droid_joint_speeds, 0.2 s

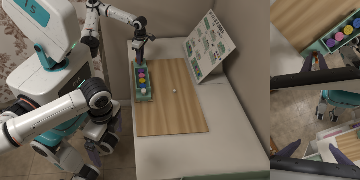R joints 142 37 -113 98 -49 96 -126, 400 -184 284, 0 0 -100, 0 100 0, 128. L joints 70 121 -71 128 -81 85 7, 214 493 73, 0 0 -100, -2 -100 0, 23. Torso joints 273. Base. Camera 641 -458 926, -30 61 -73, 91 42 -2

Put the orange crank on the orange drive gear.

[0.00, 0.00, 0.00, 0.00, 0.00, 0.00, 0.00, 0.00, -0.03, -0.02, -0.06, 0.00, -0.05, -0.07, 0.01, 1.00, 0.000, 0.000, 0.000, 0.00]
